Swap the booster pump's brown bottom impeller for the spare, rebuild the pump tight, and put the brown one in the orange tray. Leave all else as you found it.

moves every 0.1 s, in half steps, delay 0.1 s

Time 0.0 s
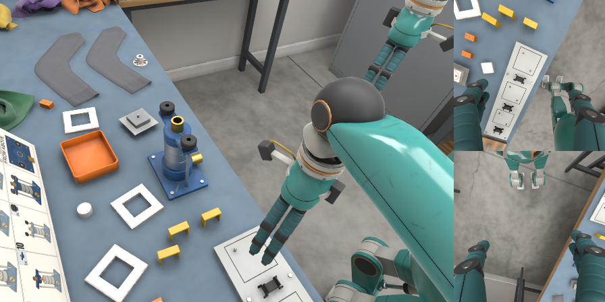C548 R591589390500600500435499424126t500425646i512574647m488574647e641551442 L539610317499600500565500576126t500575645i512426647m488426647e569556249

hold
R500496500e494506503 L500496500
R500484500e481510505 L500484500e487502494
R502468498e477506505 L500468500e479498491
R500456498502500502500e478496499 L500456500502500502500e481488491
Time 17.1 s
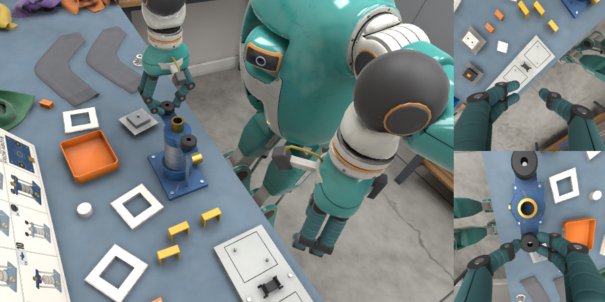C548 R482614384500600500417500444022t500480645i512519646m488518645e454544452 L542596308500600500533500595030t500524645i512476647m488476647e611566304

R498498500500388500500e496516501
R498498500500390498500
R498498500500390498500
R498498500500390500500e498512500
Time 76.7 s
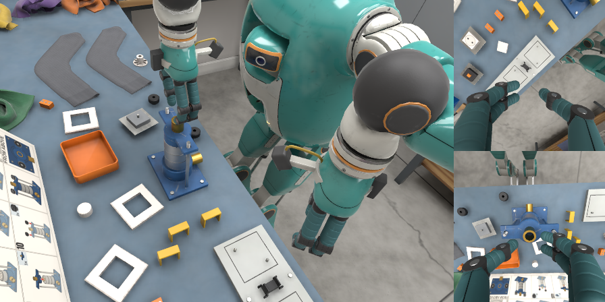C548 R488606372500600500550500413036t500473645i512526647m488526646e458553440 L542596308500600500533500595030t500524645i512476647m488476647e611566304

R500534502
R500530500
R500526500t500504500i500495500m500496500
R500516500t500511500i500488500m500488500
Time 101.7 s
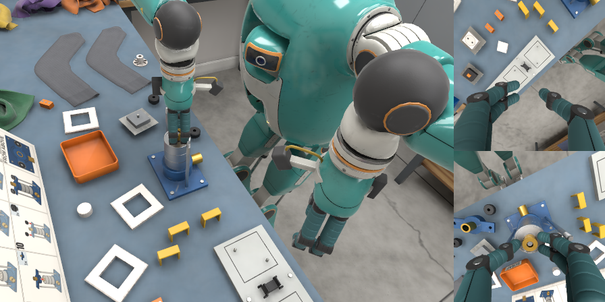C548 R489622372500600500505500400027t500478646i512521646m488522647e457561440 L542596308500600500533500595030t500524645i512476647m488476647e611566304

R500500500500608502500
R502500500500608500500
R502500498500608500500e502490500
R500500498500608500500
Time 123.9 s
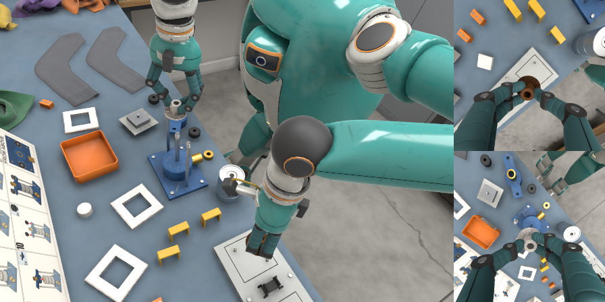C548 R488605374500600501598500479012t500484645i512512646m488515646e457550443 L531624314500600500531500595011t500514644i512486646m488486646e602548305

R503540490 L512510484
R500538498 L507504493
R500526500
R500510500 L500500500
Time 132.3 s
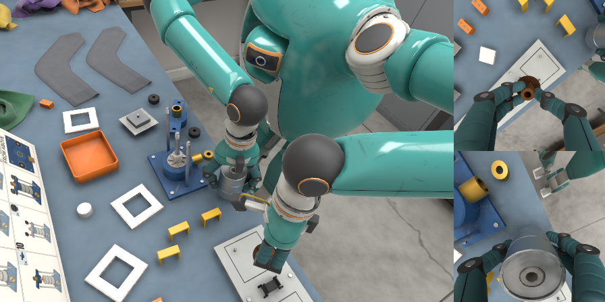C548 R520645358500600500600500507050t500467645i512534647m488534646e478573418 L534626311500600500531500595011t500514644i512486646m488486646e605545306

R491416505500510500500t500521494i500482496m500482496e487448508
R485410506500510500500i500483496e484444512
R479408509500510500500t500520495m500483497e483446518
R468412514500510500500i500484497e478450525
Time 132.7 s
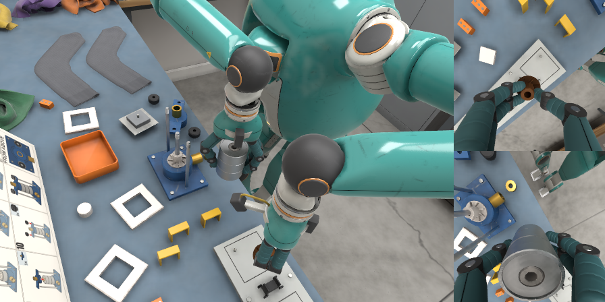C548 R517627359500600500600500499050t500467645i512533647m488534646e475563420 L534626311500600500531500595011t500514644i512486646m488486646e605546306

R459418518500510500500e473454531
R450436523502512498500e467468534
R442450524500512500500e464476537
R434466527500510500500e462484543
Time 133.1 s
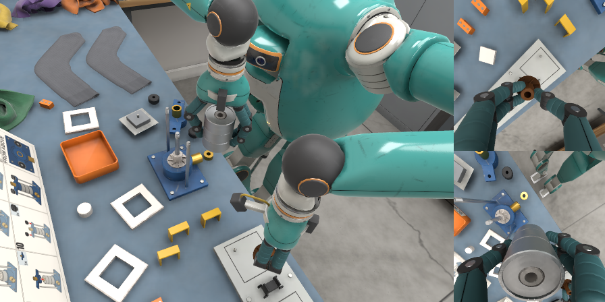C548 R507611364500600500600500491050t500467645i512534647m488534647e469553427 L534626311500600500531500595011t500514644i512486646m488486646e605546306

R431474531500510500500t500519495i500485497m500484497e463488547
R437486530500510500500e465494546
R446492523500510500500e475496535
R463504517502508500500
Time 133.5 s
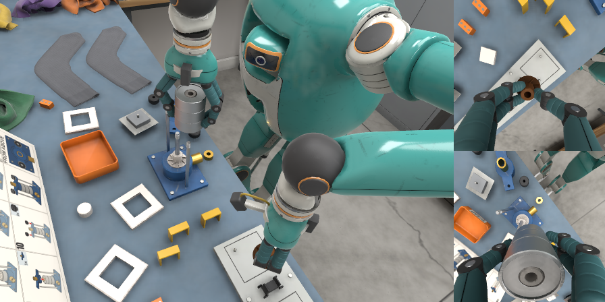C548 R493607370500600500599500483050t500467645i512534647m488534647e461550437 L534626311500600500531500595011t500514644i512486646m488486646e605545306

R476508511502506500500
R487510504500504500500
R496506499
R500502500
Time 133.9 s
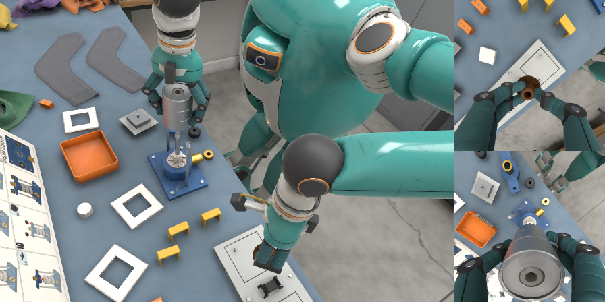C548 R488608372500600500598500479050t500467645i512534647m488534647e458552440 L534626311500600500531500595011t500514644i512486646m488486646e605546306

hold
hold
R500512500
R500526500
R502540500
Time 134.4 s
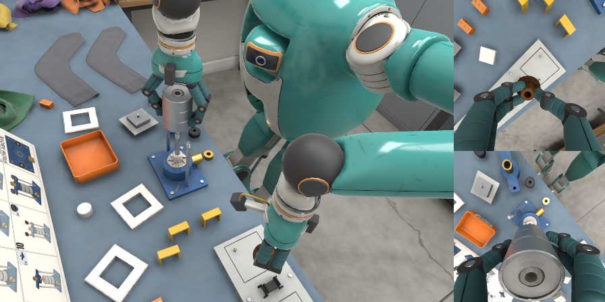C548 R488610372500600500598500479050t500467645i512534647m488534647e458553440 L534626311500600500531500595011t500514644i512486646m488486646e605545306

R502544500
R502548502
R500548502
R498542500
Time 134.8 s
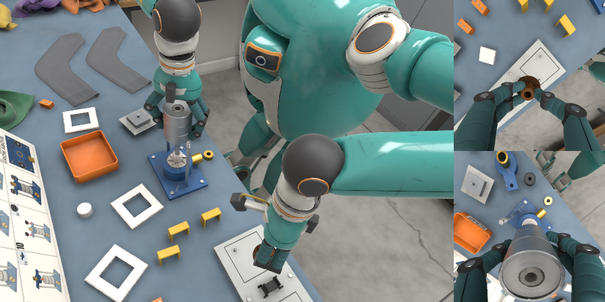C548 R488620372500600500598500479050t500467645i512534647m488534647e457559440 L534626311500600500531500595011t500514644i512486646m488486646e605545306

R500532498e501512496
R500520500
R500508500
hold
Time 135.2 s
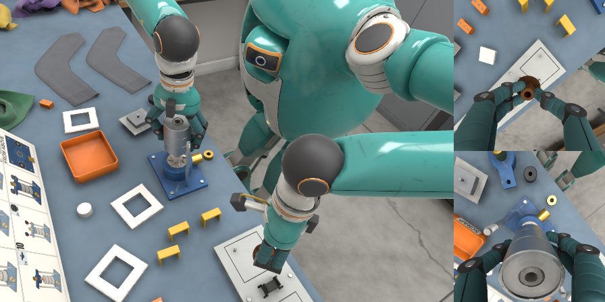C548 R488628372500600500598500479050t500467645i512534647m488534647e457562440 L534626311500600500531500595011t500514644i512486646m488486646e605546306

hold
hold
R502510500
R502524500
R500538502
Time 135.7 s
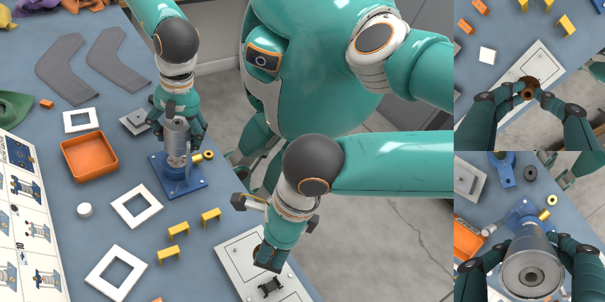C548 R488629372500600500598500479050t500467645i512534647m488534647e457563440 L534626311500600500531500595011t500514644i512486646m488486646e605545306

R500544500
R500540500
R500530500t500514497i500489498m500488498
R500518500t500505499i500496499m500496499
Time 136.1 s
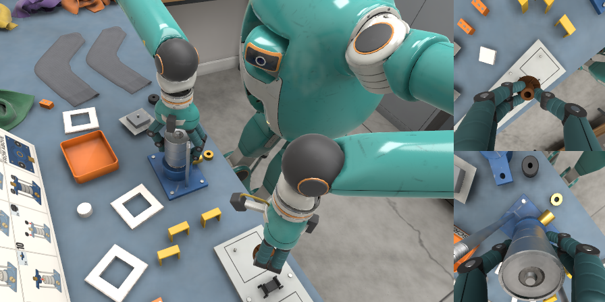C548 R488638372500600500598500479050t500467645i512534647m488534647e457569439 L534626311500600500531500595011t500514644i512486646m488486646e605546306

R500508500t500499500i500501500m500501500
Rt500498500i500502500m500502500
Rt500497500i500503500m500503500
Rt500496500i500504500m500504500
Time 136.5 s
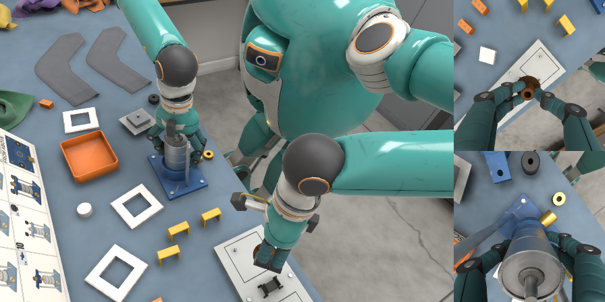C548 R488640372500600500598500479054t500465645i512535647m488536647e457570439 L534626311500600500531500595011t500514644i512486646m488486646e605545306

Rt500494500i500506500m500506500
Ri500504500m500504500
hold
R500496500
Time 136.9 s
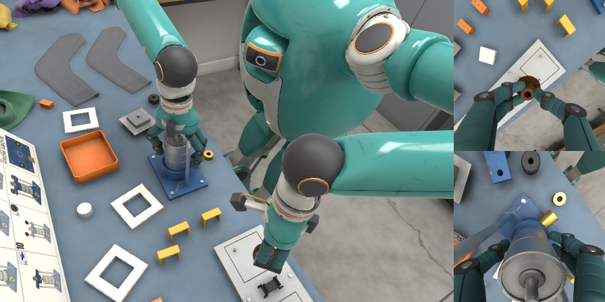C548 R488641372500600500598500479064t500459645i512540647m488541647e457570439 L534626311500600500531500595011t500514644i512486646m488486646e605546306

R500482500
R500462500
R500440500e500460500
R500426500
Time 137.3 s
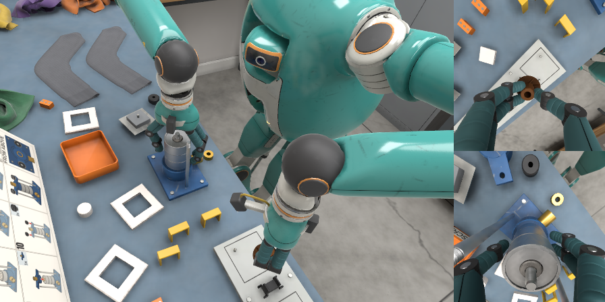C548 R488637372500600500598500479066t500458645i512541647m488541647e457568439 L534626311500600500531500595011t500514644i512486646m488486646e605545306

R500418500
R500416500t500505500i500495500m500495500 Li500517492m500516493
R500420500t500512500i500488500m500488500
R502430500502502500500t500512500i500488500m500488500
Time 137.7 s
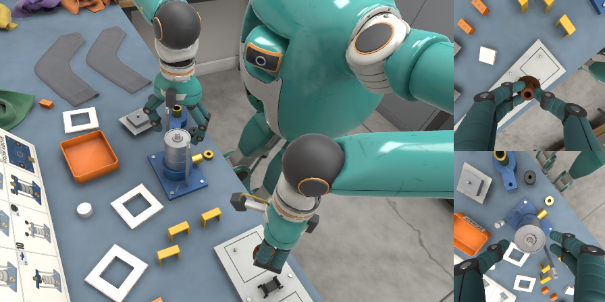C548 R488619372500600500598500479065t500459645i512540647m488541647e457558440 L534626311500600500531500595011t500514644i512486646m488486646e605545306

R509450505502508500500t500512500i500488500m500488500
R518472515500514500500t500504499i500497499m500497499e501476504
R533498525500518500500t500515496i500488497m500488497e497486508
R546518535500520500500t500502500i500498500m500498500e497498506
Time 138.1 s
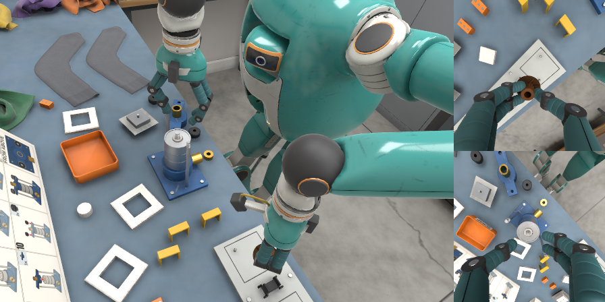C548 R491608374500600500596500474039t500472645i512527647m488528647e458551441 L534626311500600500531500595011t500514644i512486646m488486646e605546306

R555544540500522500500t500514497i500489498m500489498
R555566540500522500500t500497502i500500501m500500501
R546586533500520498500t500508498i500493499m500493499
R533592525500520498500t500494502i500503501m500503501
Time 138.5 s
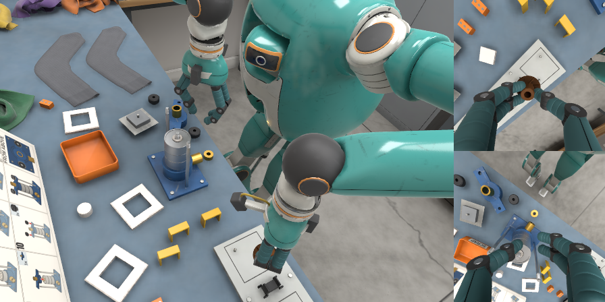C548 R502617381500600500591500459021t500482643i512520645m488520645e457554441 L534626311500600500531500595011t500514644i512486646m488486646e605546306

R520590515500522500500i500503501
R511580508500522500500e503540490
R505562505500518500500m500502501
R502542502500512500500
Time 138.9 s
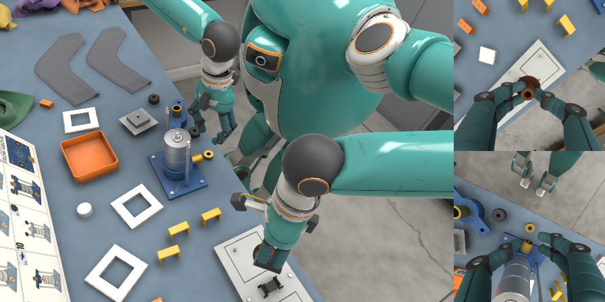C548 R507636385500600500583500444028t500477645i512522646m488522646e457564440 L534626311500600500531500595011t500514644i512486646m488486646e605546306

R500522500500506500500
R500510500500502500500
hold
hold
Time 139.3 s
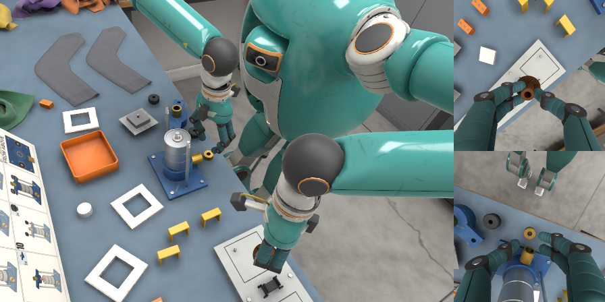C548 R507642385500600500580500439030t500476645i512523646m488523647e457568439 L534626311500600500531500595011t500514644i512486646m488486646e605545306

R500502500
R500510500
R500522500
R498534502
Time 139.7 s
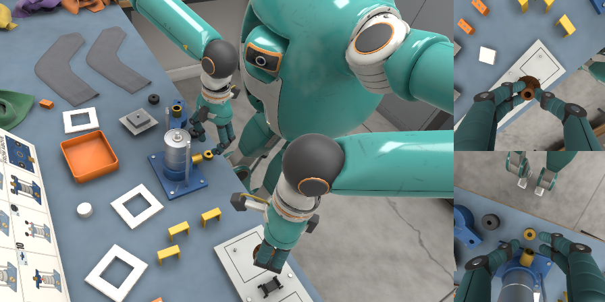C548 R507644385500600500580500440030t500476645i512523646m488523647e458569439 L534626311500600500531500595011t500514644i512486646m488486646e605545306

R498540502
R500536500
R500528500t500504500i500496500m500496500
R500516500i500495500m500495500
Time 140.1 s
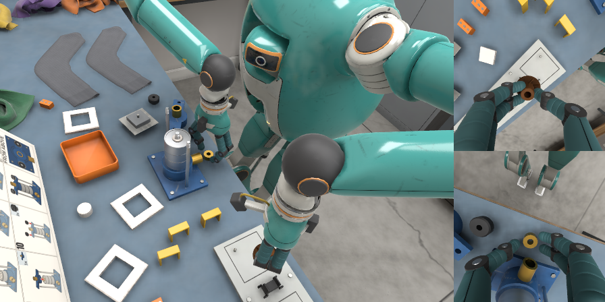C548 R507652386500600500580500440030t500476645i512523646m488523647e458574439 L534626311500600500531500595011t500514644i512486646m488486646e605546306

R500508500t500505500m500495500
R500504500t500504500i500495500m500495500
Rt500504500i500496500m500495500
Rt500509497i500493498m500492498
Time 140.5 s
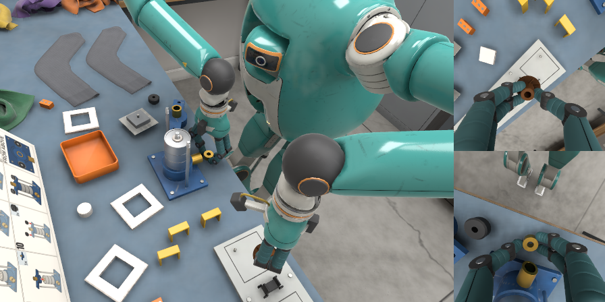C548 R507653386500600500580500440020t500481645i512517647m488518647e458575439 L534626311500600500531500595011t500514644i512486646m488486646e605545306

Rt500521490i500485493m500483493
R498500500t500529483i500477489m500477489
R498490500500496500500t500526486i500480491m500478490
R500478500500490500500t500527485i500478490m500476489
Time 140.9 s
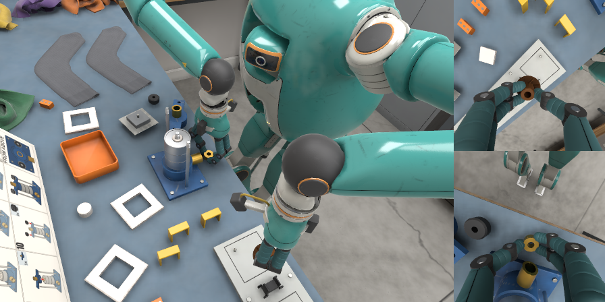C548 R507653386500600500580500440014t500485644i512515646m488516646e458575439 L534626311500600500531500595011t500514644i512486646m488486646e605546306

R500470500500478500500t500529484i500476489m500474488
R498464498500468500500
R496456497500466500500
R494450497500464500500
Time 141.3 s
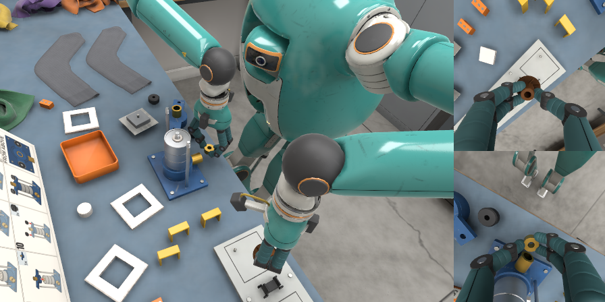C548 R507646385500600500590500455014t500485644i512515646m488516646e458571439 L534626311500600500531500595011t500514644i512486646m488486646e605545306

R493444493500464500500
R489442490500464500500e500458502
R486440488502464500500
R484442486502464500500
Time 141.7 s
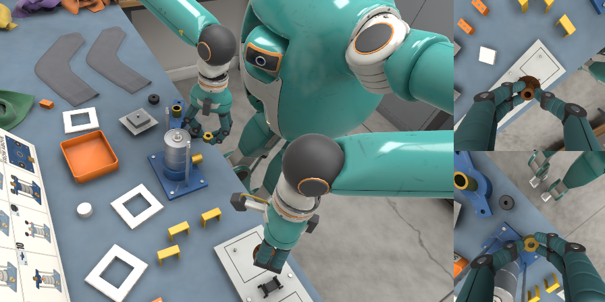C548 R505634384500600500598500482014t500485644i512515646m488516646e457563440 L534626311500600500531500595011t500514644i512486646m488486646e605546306

R480444485500464500500
R476444483500464498500
R473446480500462500500
R473448478500462500500
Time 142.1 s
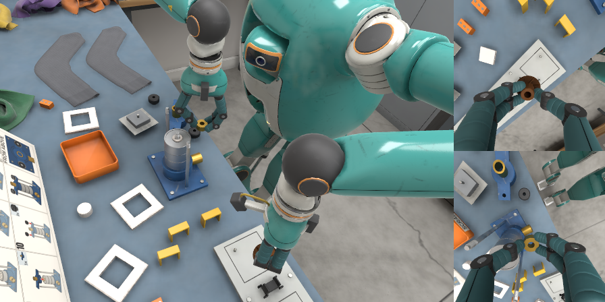C548 R500621380500600500600500509014t500485644i512515646m488516646e457557441 L534626311500600500531500595011t500514644i512486646m488486646e605545306

R473452478500464500500
R473458478500464500500
R474466480500464500500e504482499
R478472481500464500500
